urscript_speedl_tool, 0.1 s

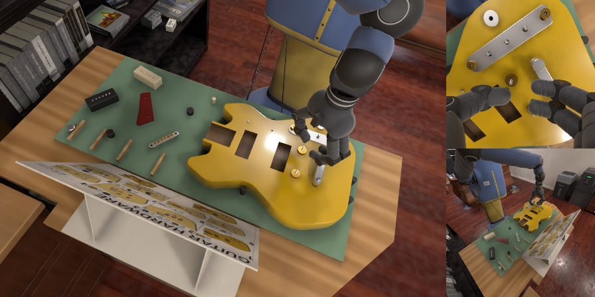R 264 613 394, 1 100 0, 54 0 -84, 24, tips 0 -24 158, 15 23 160, -15 22 160. Base. Camera 716, 6 85 52, 100 -8 0

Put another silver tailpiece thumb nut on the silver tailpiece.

speedl(in_tool([-0.217, -0.167, -0.011, -0.02, 0.03, 0.59]), a=5)
rq_move(214)
set_thumb([0.000, 0.000, 0.000])
set_index([0.000, 0.000, 0.000])
set_middle([0.000, 0.000, 0.000])
set_base([0.000, 0.000, 0.00])
